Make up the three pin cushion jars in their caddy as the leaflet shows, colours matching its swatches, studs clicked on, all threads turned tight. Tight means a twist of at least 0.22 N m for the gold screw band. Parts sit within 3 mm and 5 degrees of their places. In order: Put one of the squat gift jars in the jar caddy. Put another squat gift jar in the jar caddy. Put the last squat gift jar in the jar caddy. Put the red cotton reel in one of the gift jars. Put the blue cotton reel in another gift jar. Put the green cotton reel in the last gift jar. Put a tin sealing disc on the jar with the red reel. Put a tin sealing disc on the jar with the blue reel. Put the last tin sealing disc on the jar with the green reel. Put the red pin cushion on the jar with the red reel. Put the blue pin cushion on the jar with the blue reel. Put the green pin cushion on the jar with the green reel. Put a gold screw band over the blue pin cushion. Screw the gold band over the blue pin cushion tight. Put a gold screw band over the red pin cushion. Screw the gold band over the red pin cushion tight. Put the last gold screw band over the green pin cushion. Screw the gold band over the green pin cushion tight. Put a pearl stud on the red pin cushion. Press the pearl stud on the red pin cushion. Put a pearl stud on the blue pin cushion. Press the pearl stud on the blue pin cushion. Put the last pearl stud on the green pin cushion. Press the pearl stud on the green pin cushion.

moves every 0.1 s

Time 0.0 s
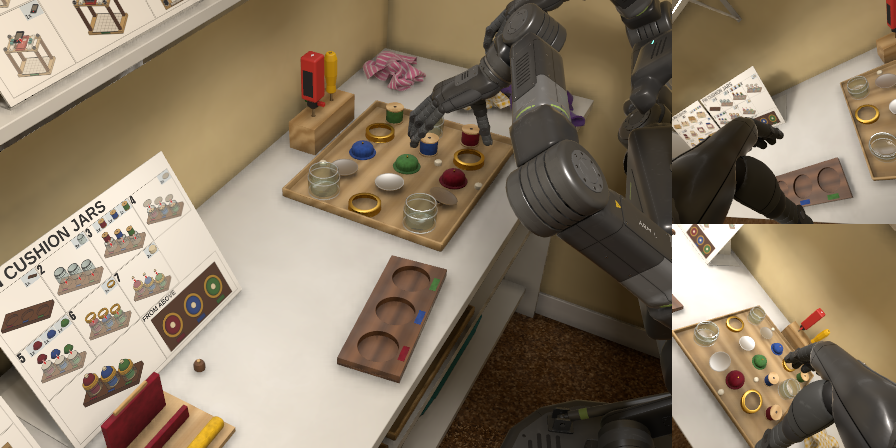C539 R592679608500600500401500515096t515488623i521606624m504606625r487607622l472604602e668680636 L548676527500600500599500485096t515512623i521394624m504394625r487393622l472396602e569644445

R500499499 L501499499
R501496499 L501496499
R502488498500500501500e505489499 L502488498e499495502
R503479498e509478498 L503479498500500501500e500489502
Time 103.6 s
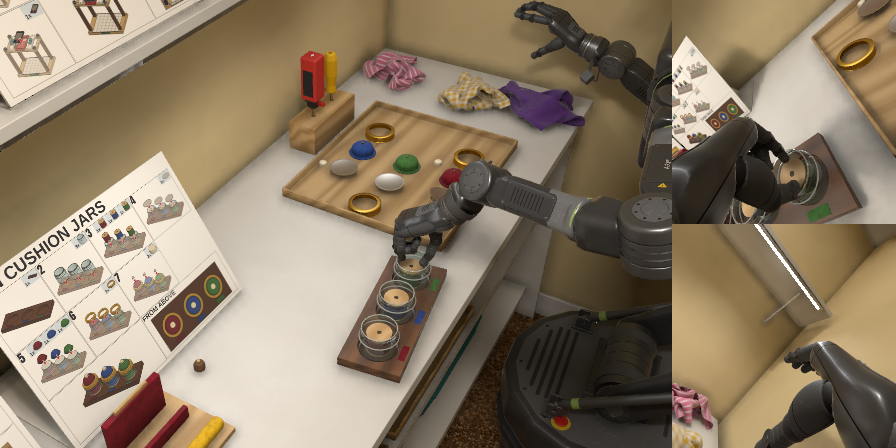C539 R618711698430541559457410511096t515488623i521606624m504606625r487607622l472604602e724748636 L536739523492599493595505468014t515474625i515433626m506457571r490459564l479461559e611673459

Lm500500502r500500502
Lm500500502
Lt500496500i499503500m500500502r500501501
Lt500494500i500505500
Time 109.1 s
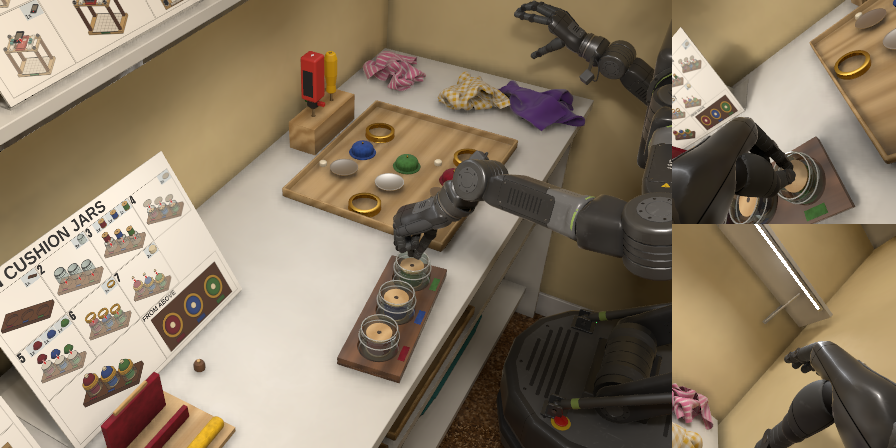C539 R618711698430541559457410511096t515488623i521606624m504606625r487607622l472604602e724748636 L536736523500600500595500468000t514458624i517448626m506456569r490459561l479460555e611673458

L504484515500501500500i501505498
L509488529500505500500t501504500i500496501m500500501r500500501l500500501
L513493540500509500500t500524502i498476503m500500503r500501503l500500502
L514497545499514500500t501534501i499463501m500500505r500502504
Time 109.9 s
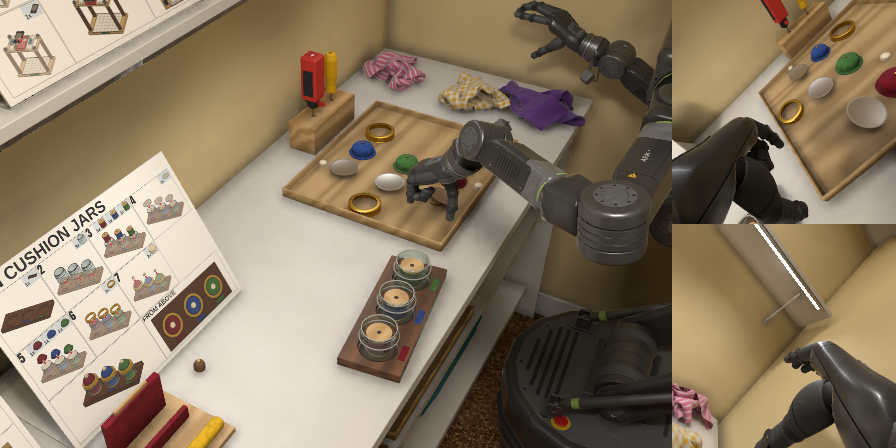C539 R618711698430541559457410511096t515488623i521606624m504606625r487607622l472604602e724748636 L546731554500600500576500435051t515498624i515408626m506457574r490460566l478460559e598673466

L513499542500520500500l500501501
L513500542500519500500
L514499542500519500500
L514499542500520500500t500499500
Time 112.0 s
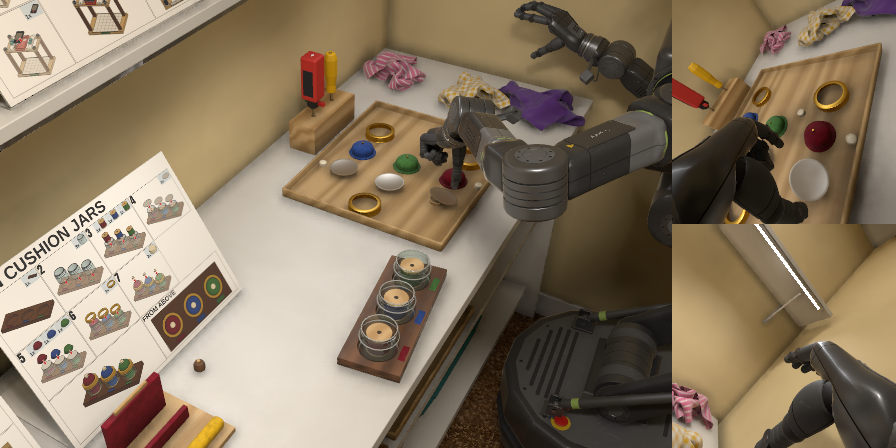C539 R618712698430541559457410511096t515488623i521606624m504606625r487607622l472604602e724748636 L558736588499600500531500405051t515498624i515408626m506457574r490460566l479461560e575673489

L505511501498502509500
L506514502497503512500
L505516501497503514500
L504516501497503514500
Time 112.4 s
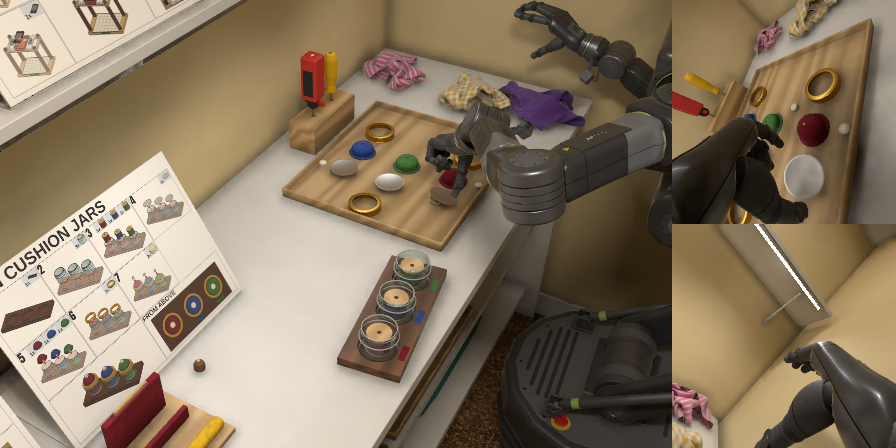C539 R618712698430541559457410511096t515488623i521606624m504606625r487607622l472604602e724748636 L559742588482598496527501404051t515498624i515408626m506457574r490460566l479461560e574676490

L503514501498503513500
L501513501498503511500
L499513500499502507500
L498512500
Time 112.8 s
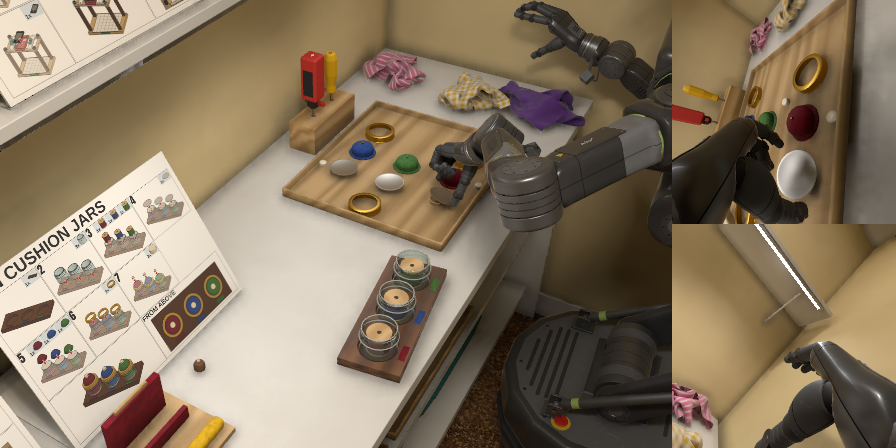C539 R618712698430541559457410511096t515488623i521606624m504606625r487607622l472604602e724748636 L559748588467594495523502403051t515498624i515408626m506457574r490460566l479461560e574680492

L498510500500500501500
L498507500
hold
hold
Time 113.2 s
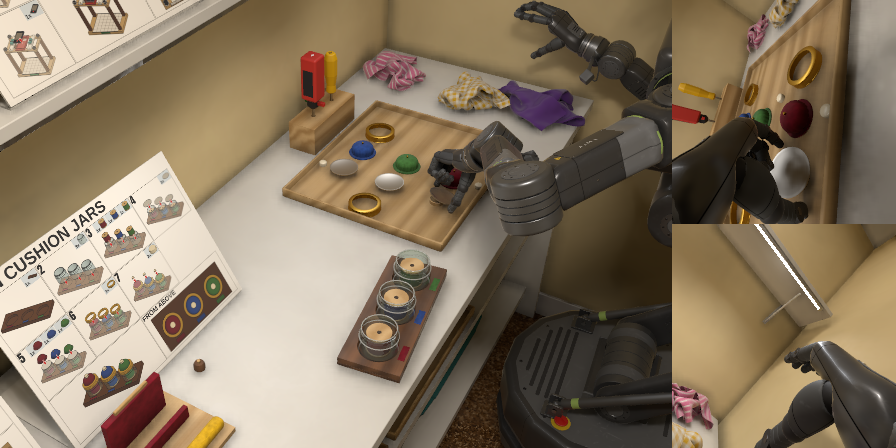C539 R618712698430541559457410511096t515488623i521606624m504606625r487607622l472604602e724748636 L559751588467594495523503403051t515498624i515408626m506457574r490460566l479461560e574682492

L499499501
Lt501494500i500504500
hold
Lt500494500i500504500
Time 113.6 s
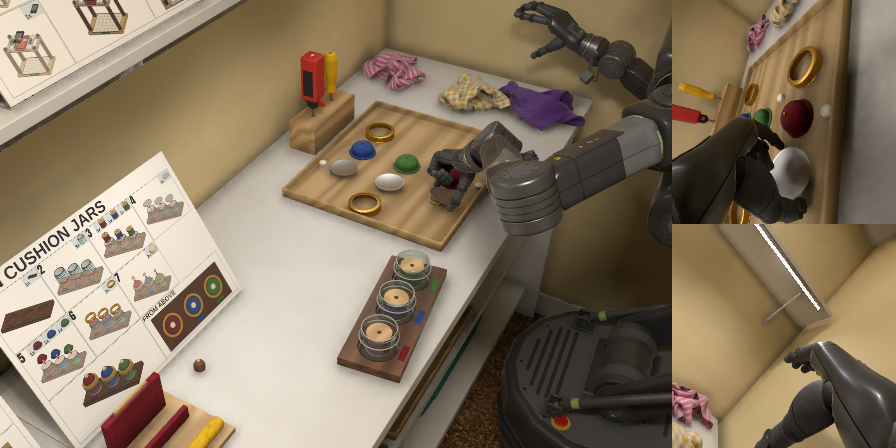C539 R618712698430541559457410511096t515488623i521606624m504606625r487607622l472604602e724748636 L558751588467594495523503403044t515493624i515411626m506457574r490460566l479461560e574682492

Li500504500
Lt500498500i500504500
Lt500496500i500503500m500500499r500500499l500500499
Lm500500497r500499498l500500498
Lt500495500i500503500r500500497l500500498
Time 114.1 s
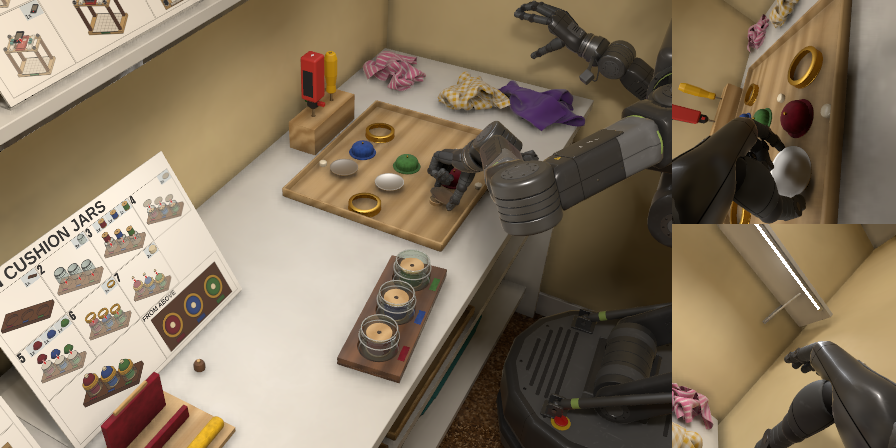C539 R618712698430541559457410511096t515488623i521606624m504606625r487607622l472604602e724748636 L558751588467594495523503403040t515491624i515414625m506457573r490460565l479461559e574682492

Lm500500497l500500498
Lr500500498l500499498
hold
Lm500500499
hold
L500495500
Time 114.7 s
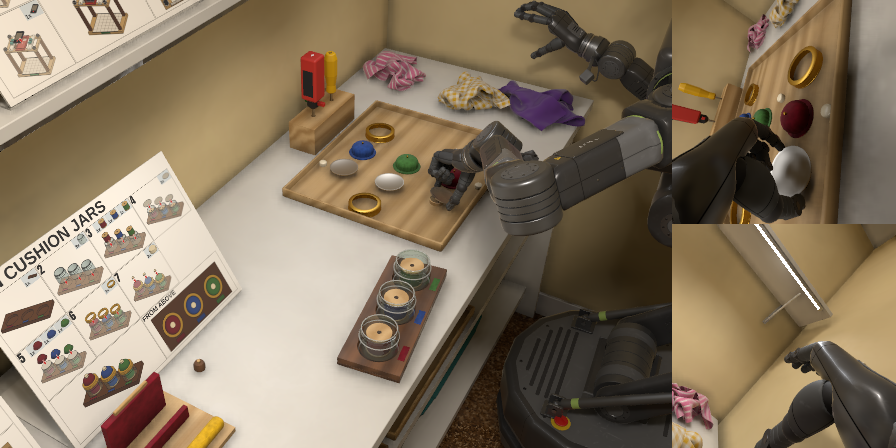C539 R618712698430541559457410511096t515488623i521606624m504606625r487607622l472604602e724748636 L558751588467594495523503403040t515490624i515414625m506456569r490460562l479460556e574682492

L500487500
L499474500500498500500
L499462498501495499500
L495458488502490498500
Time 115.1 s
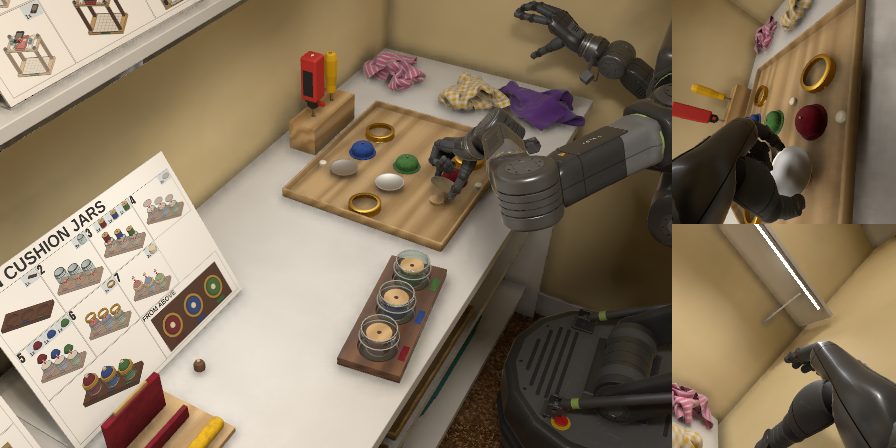C539 R618712698430541559457410511096t515488623i521606624m504606625r487607622l472604602e724748636 L558742587467594494526503403040t515490624i515414625m506457569r490460562l479460556e574678490

L489464473503485497500
L483476459503482497500
L480488451504481497500
L479495448504481497500
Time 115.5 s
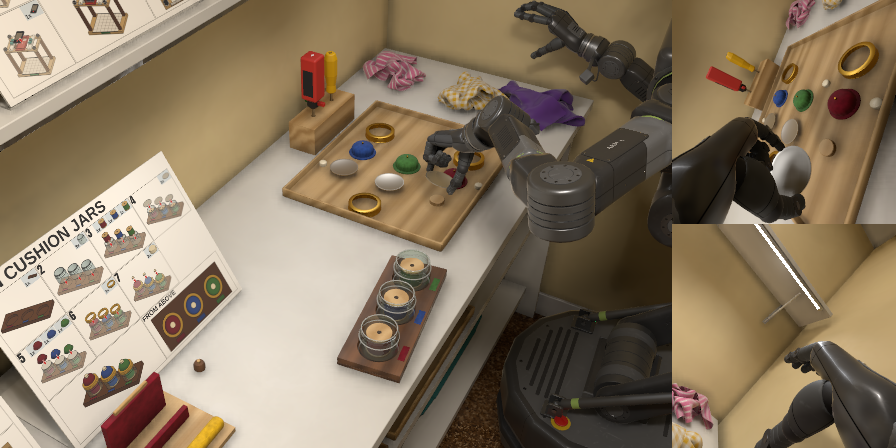C539 R618711698430541559457410511096t515488623i521606624m504606625r487607622l472604602e724748636 L552731572473596492548507413040t515490624i515414625m506457569r490460562l479460556e585674477

L479498448504481497500
L479498448504480497500
L479497448504480496500
L479497449503481496500
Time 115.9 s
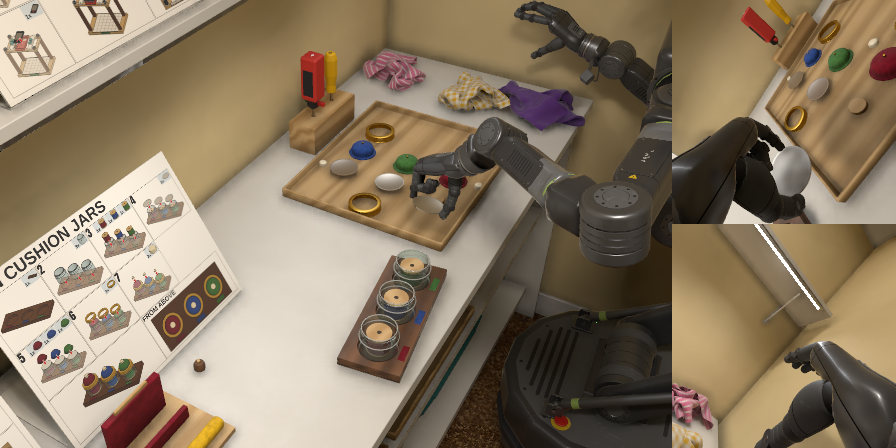C539 R618711698430541559457410511096t515488623i521606624m504606625r487607622l472604602e724748636 L545730552479597492569509428040t515490624i515414625m506457569r490460562l479460556e600673464

L478498449503481497500
L479498449503481497500
Re501500500 L479498448503481497500e526502488
L479497447504481497500
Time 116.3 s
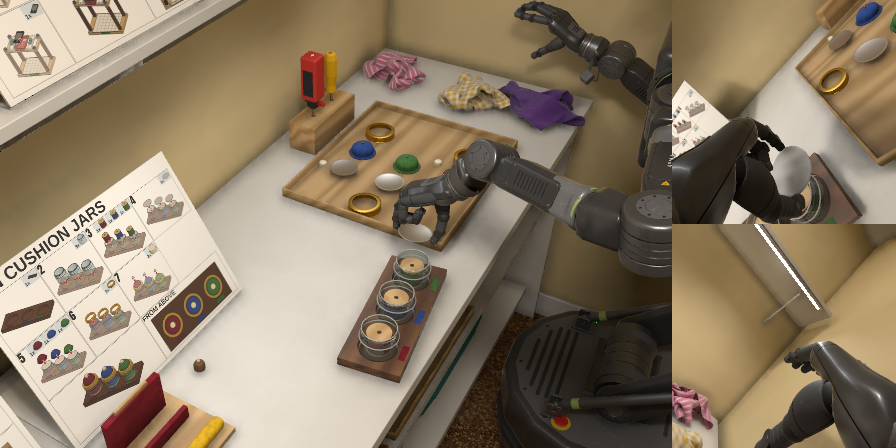C539 R618711698430541559457410511096t515488623i521606624m504606625r487607622l472604602e724748636 L536729527487599492588508453040t515490624i515414625m506457569r490460562l479460556e612672458

L479497449504481497500
L479498448503481497500
L478497448503480497500
L479497448504480497500
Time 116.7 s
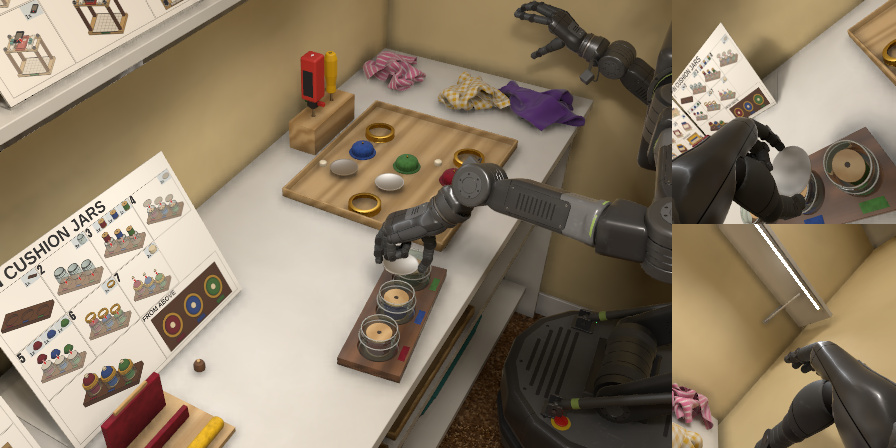C539 R618711698430541559457410511096t515488623i521606624m504606625r487607622l472604602e724748636 L528729505493600495598506479040t515490624i515414625m506457569r490460562l479460556e618673456

L479497448504481497500
L481498452503484498500e501502499
L484498460502488498500e499503500
L488498472501493499500
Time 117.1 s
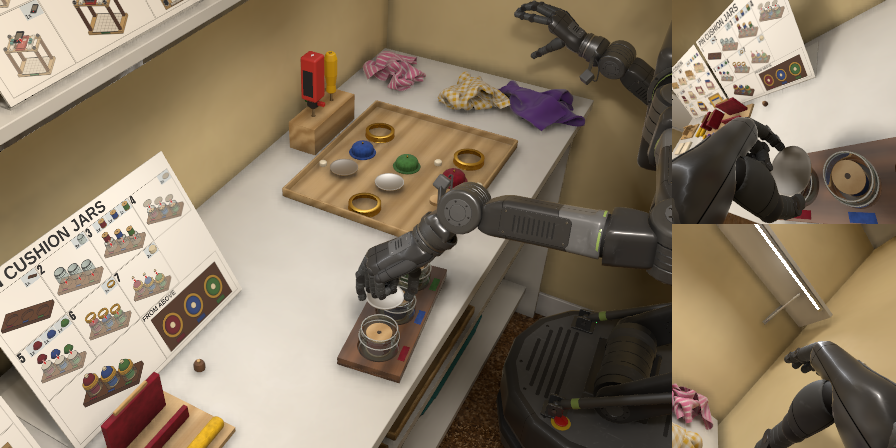C539 R618711698430541559457410511096t515488623i521606624m504606625r487607622l472604602e724747636 L520728485497600500600503503040t515490624i515414625m506457569r490460562l479460556e618673456

L492498483
L495498491
hold
hold
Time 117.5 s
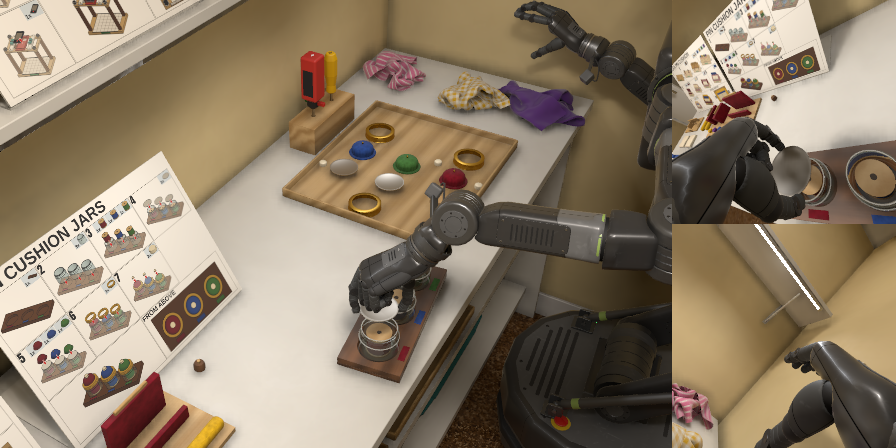C539 R618711698430541559457410511096t515488623i521606624m504606625r487607622l472604602e724747636 L518728479498600500600502505040t515490624i515414625m506457569r490460562l479460556e618673456

hold
hold
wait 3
L500506502
L501514501
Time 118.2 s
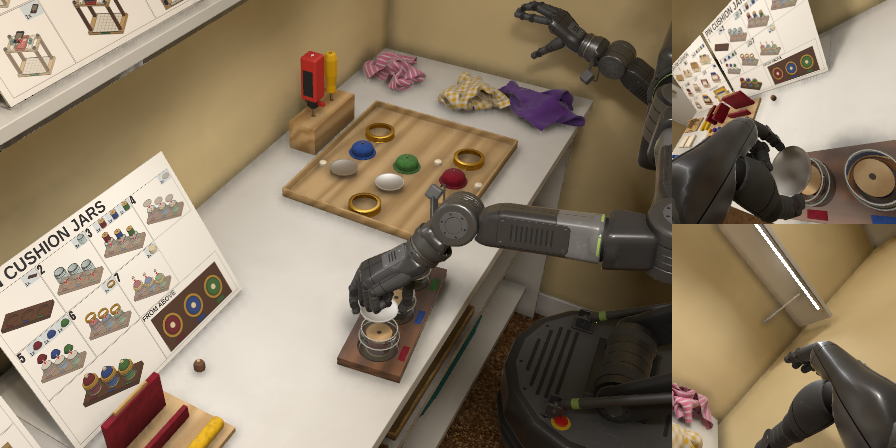C539 R618711698430541559457410511096t515488623i521606624m504606625r487607622l472604602e724747636 L518729480498600500600502505040t515490624i515414625m506457569r490460562l479460556e618673456

L501520501
L500520500
L500516501
L500513501
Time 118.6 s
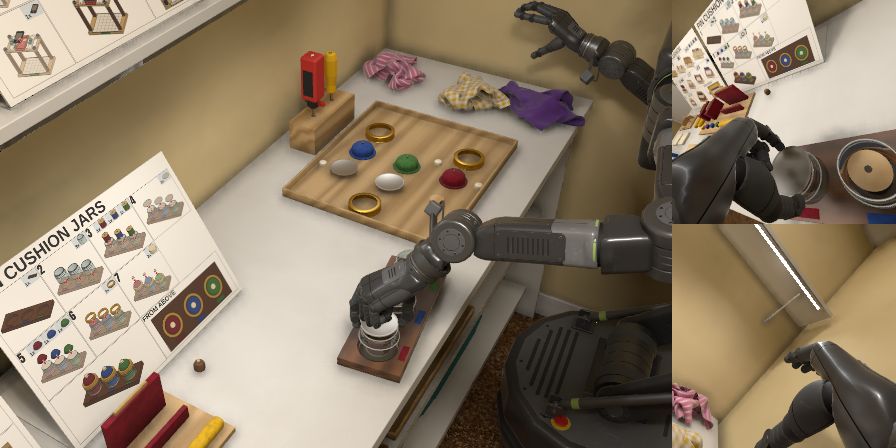C539 R618711698430541559457410511096t515488623i521606624m504606625r487607622l472604602e724747636 L519737480498600500600502505040t515490624i515414625m506457569r490460562l479460556e617673456

L500508501
L500504501
L500502501
hold
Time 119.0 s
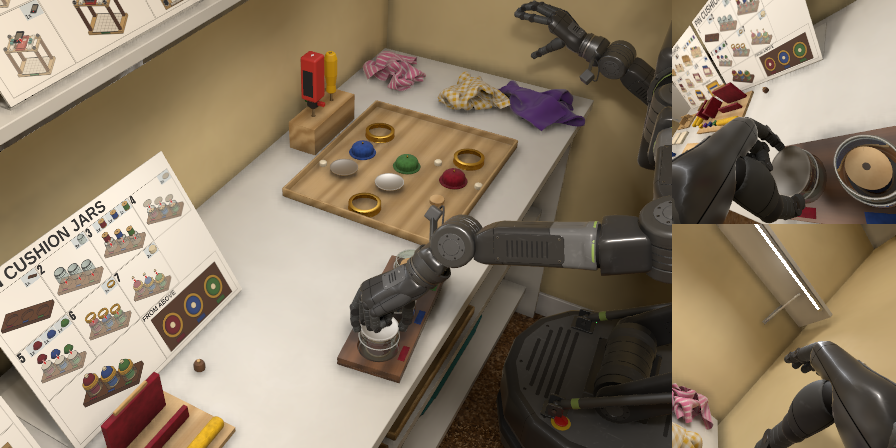C539 R618711698430541559457410511096t515488623i521606624m504606625r487607622l472604602e724747636 L519739480497600500600503505040t515490624i515414625m506457569r490460562l479460556e617673456

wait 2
Lt500498500i500502500
Lt500499500i500500501
Lt500501500i500499500
Lt500502500i500498500
Lt500503500i500498500
Lt500503500i500497500
Lt500506500i500497500m500500502r500500502l500500501
Lm500500503l500501502
